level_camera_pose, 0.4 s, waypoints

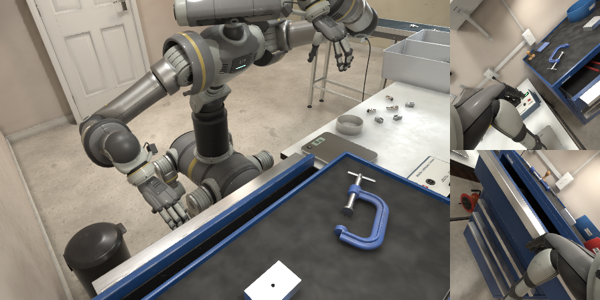R -168 535 483, -4 100 -6, 86 1 -51, 81, tips 12 -10 103, 18 89 104, 4 90 105, -11 90 102, -23 87 86. L 248 288 772, 0 100 0, -64 0 77, 81, tips 13 10 103, 18 -89 104, 3 -90 105, -11 -90 102, -24 -88 86. Camera 614, -4 58 81, 100 7 0
R458634371496600494586501449081t500500500i500500500m500500500r500500500l500500500 L562572443500600500436500577081t500500500i500500500m500500500r500500500l500500500

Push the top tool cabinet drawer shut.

R467634360496600493586500449081i500499500m500500501l498504498
